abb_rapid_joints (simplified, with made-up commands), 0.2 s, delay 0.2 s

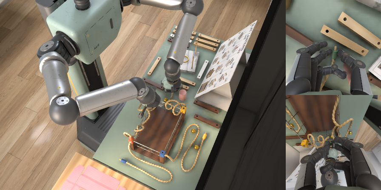R joints 111 38 -113 115 -52 23 -18, 454 -62 192, -13 39 -91, -98 -18 7, 13, tips 0 -19 145, 23 11 147, 0 11 147, -23 -21 97. L joints 96 17 -124 104 -69 5 30, 427 141 20, -14 20 -97, 82 58 0, 12, tips 0 20 146, 23 -24 146, 0 -10 147, -23 22 97. Torso joints 720. Base. Camera 905 -639 1442, -35 39 -85, 81 59 -6
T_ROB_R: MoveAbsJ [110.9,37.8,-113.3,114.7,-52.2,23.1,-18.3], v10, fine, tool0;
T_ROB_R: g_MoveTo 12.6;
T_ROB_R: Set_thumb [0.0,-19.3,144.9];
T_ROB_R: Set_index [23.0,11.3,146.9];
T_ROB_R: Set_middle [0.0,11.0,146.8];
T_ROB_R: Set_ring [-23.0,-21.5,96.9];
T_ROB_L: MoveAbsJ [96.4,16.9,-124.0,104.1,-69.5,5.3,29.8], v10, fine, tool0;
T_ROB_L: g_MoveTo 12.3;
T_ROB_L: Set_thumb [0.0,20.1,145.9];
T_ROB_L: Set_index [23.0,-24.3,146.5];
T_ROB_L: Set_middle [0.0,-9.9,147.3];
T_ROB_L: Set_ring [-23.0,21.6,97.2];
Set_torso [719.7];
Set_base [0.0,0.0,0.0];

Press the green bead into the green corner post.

T_ROB_R: g_MoveTo 13.0;
T_ROB_R: Set_thumb [0.0,-19.8,144.6];
T_ROB_R: Set_index [23.0,11.6,147.0];
T_ROB_R: Set_middle [0.0,11.3,146.9];
T_ROB_R: Set_ring [-23.0,-21.5,97.6];
T_ROB_L: MoveAbsJ [96.6,17.0,-123.8,104.3,-69.6,5.5,29.9], v10, fine, tool0;
T_ROB_L: g_MoveTo 0.0;
T_ROB_L: Set_thumb [0.0,1.3,139.4];
T_ROB_L: Set_index [23.0,-24.2,146.4];
T_ROB_L: Set_middle [0.0,-3.6,144.8];
T_ROB_L: Set_ring [-23.0,21.6,98.3];
